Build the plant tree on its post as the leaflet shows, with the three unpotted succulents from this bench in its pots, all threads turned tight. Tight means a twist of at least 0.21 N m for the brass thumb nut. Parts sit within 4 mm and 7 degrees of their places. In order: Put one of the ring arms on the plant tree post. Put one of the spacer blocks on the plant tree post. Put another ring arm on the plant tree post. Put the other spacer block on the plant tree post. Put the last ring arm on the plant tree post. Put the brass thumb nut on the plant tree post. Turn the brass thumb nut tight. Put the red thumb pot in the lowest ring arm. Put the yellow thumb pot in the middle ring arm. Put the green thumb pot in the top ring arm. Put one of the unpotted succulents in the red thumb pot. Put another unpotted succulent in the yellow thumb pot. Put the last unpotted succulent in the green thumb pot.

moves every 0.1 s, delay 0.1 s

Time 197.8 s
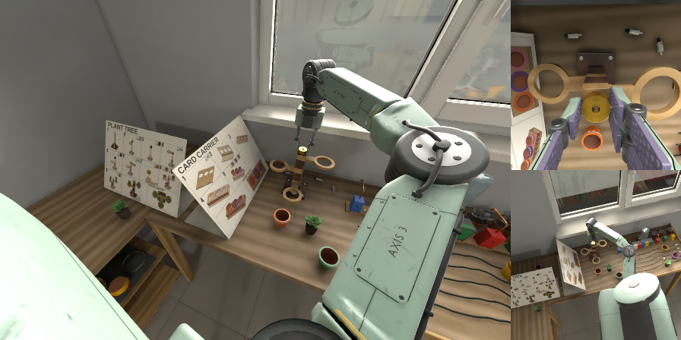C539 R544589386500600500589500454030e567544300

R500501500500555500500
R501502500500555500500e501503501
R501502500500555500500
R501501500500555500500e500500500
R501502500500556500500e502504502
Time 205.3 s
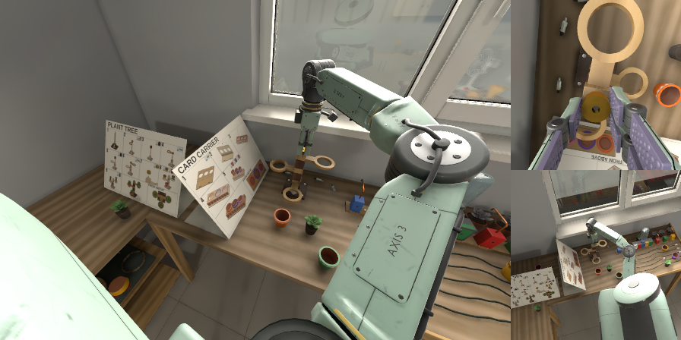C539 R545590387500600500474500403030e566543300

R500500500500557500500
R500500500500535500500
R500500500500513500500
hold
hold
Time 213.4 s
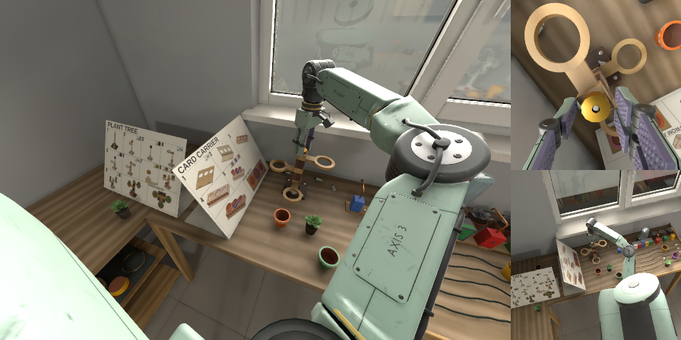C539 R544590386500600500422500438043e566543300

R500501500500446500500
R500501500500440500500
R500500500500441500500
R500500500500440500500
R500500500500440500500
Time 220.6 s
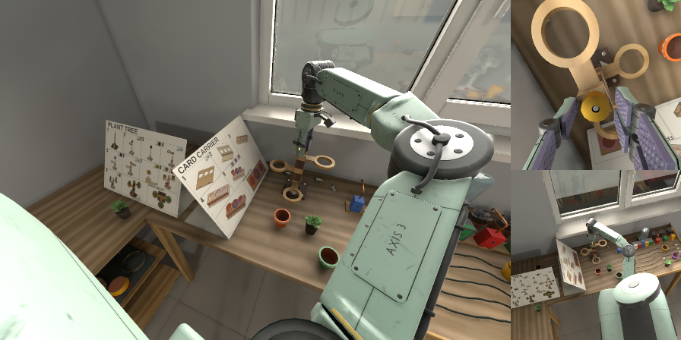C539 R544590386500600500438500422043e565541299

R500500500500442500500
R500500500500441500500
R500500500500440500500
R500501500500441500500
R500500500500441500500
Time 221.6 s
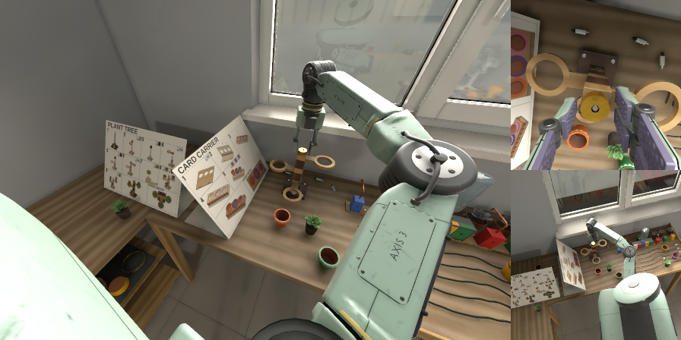C539 R545590386500600500600500494043e569550302

R500500500500442499500
R500500500500441500500
R500500500500441500500
R500500500499442500500
R500500500499440500500
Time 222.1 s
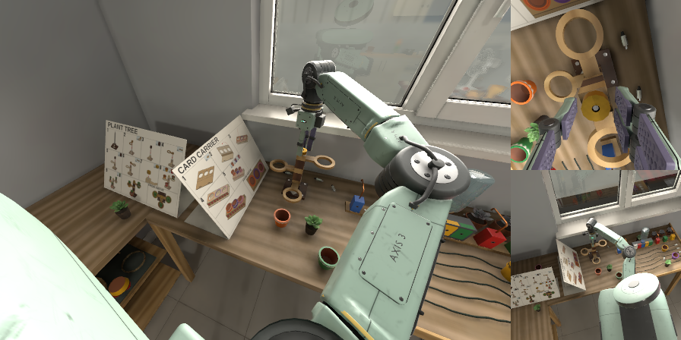C539 R545590386500600500552499585043e569553303

R500500500500442500500
R500500500500441500500
R500500500500440500500e500499500
R500500500500441500500
R500500500500441500500
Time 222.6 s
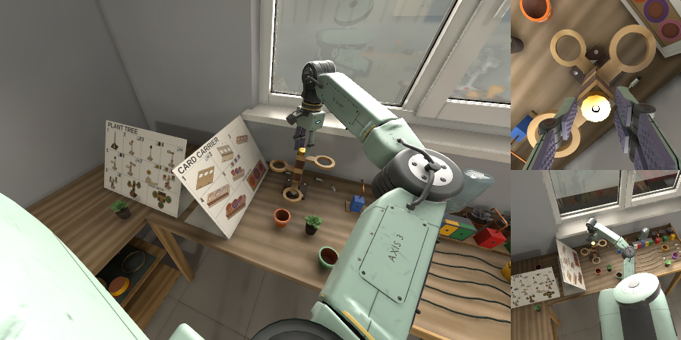C540 R544590386500600500449500586043e569555304

R500500500500444500478
R500500500500464500500
R500500500
hold
hold
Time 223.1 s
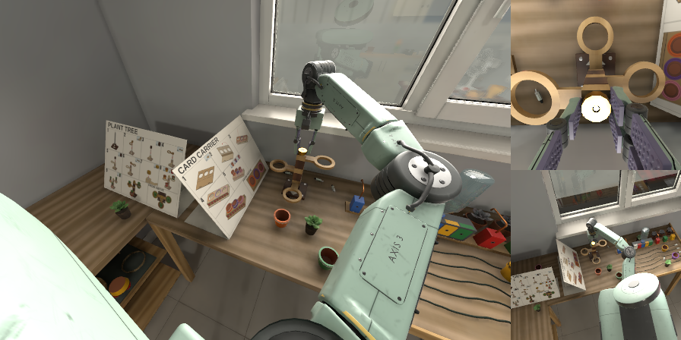C539 R544590386500600500407500538031e570557304

hold
hold
hold
R500500500500522500500
R500500500500544500500
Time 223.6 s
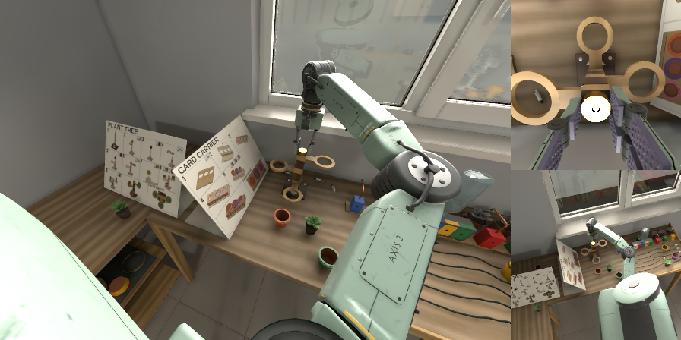C539 R544590386500600500409500541030e570557304

R500500500500553500500
R500500500500555500500
R500500500500554500500
R501500500500554500500
R501500500500555500500
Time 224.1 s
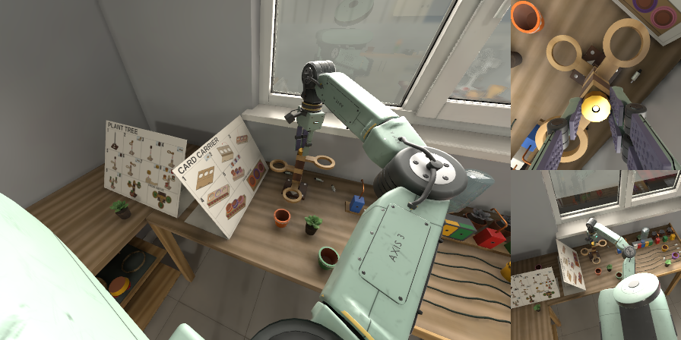C539 R544590386500600500484500599030e569554303

R501500500500555500500
R500500500500554500500
R500500500500555500500
R500500500500555500500
R501500500500554500500e497490497
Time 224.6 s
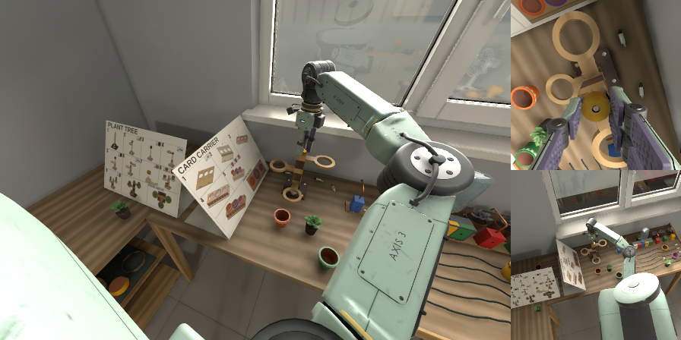C539 R544590387500600500575500566030e569551302

R501500500500553500500
R500500500500555500500
R500500500500554500500
R500500500500553500500
R500500500500547500500
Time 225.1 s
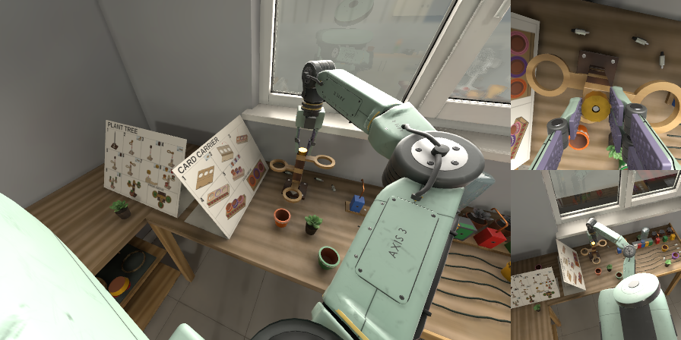C539 R544590387500600500596500472030e567546301

R500500500500541500500
R500500500500538500500
R500500500500538500500e501502501
R500500500500537500500
R500500500500538500500
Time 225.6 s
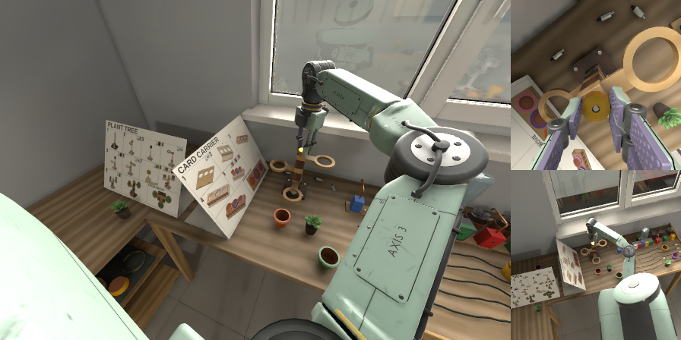C540 R544590386500600500551500414030e567544300

R500500500500538500500
R500500500500539500500e501502500
R500500500500538500500e503507502
R500500500500539500500
R500500499500539500500
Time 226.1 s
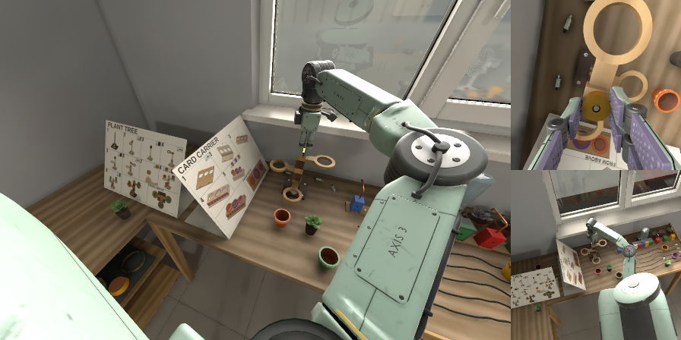C540 R544590387500600500485500401031e567545300

R500500500500537500500
R500500500500523500500
hold
hold
R500500499499501500500
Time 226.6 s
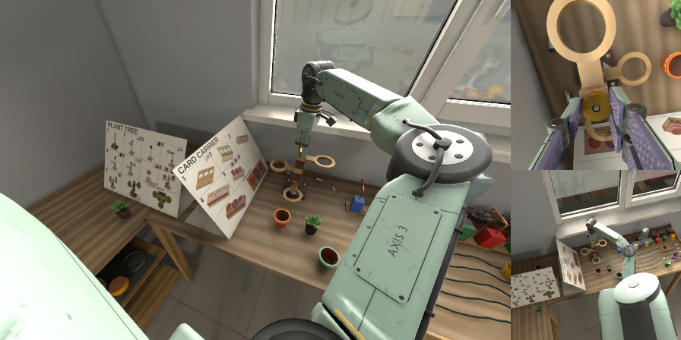C540 R544590387501600501447501415030e566543300

hold
hold
R501500499500501500517
hold
R500500500
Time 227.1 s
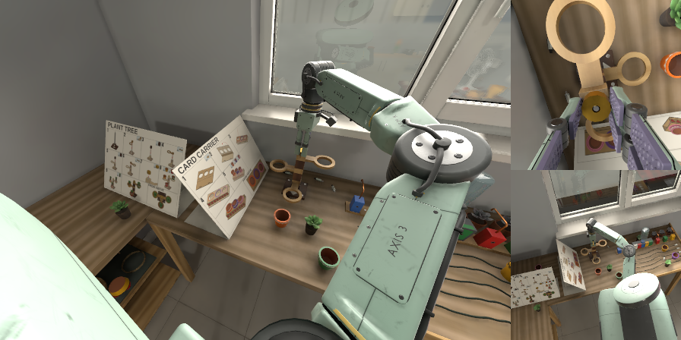C540 R545590386501600500446501416033e566543300

hold
hold
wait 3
R501496499
R503491497
R508487492
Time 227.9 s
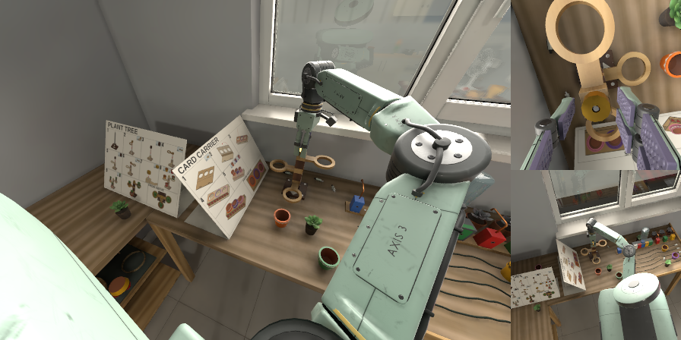C540 R545590386501600500446501416047e566543300

R515487486499499499533
R523490478e518503483
R528493471499499499500e525506476
R531500465
R529506461
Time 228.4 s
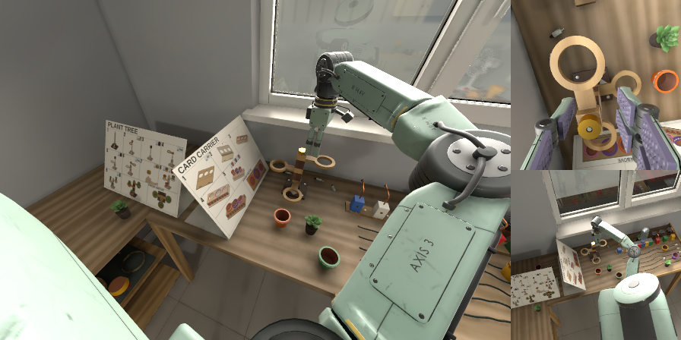C540 R554584377502600500447501415047e573542291

R525513458499499500500
R522517457
R520519456500499501500
R520520455500499502500
R520520456500499502500
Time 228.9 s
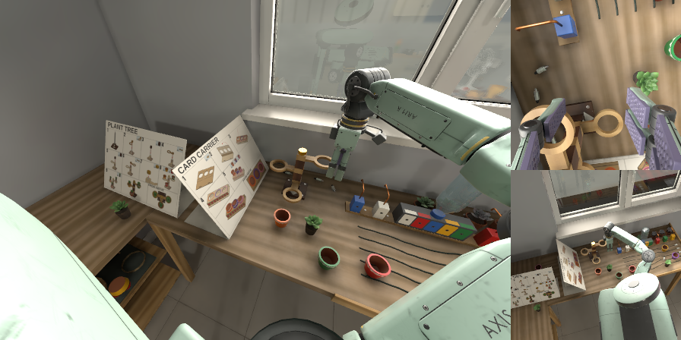C540 R567591355502600500448501414072e587543268

R519520457500498501500
R518521457499495501500e513515455
R518523455499493501500
R518523456499491501500
R518523457499489500500
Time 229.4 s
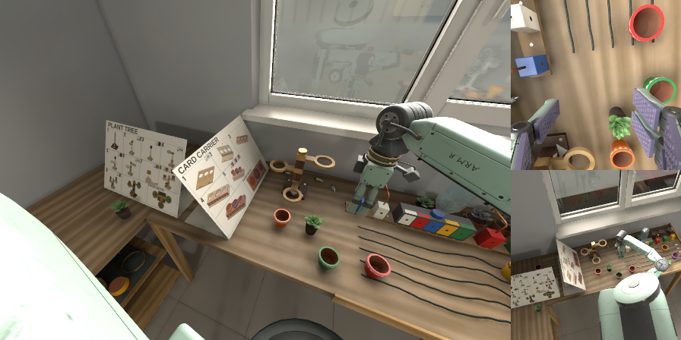C539 R578602332501600501454501411080e595549243

R517524457499488500500
R516524458500488500500
R515521462500490500500
R513518468499492500500e494509468
R509513476499493500500e494504477
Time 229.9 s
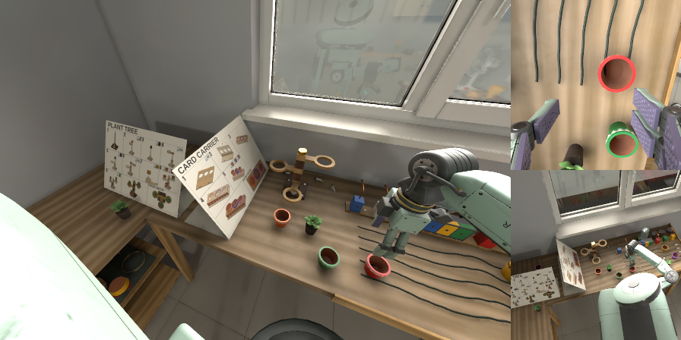C539 R587615310501600501473501404080e596559219

R506508485e496502486
R502503493499498500500
R501501498
hold
hold
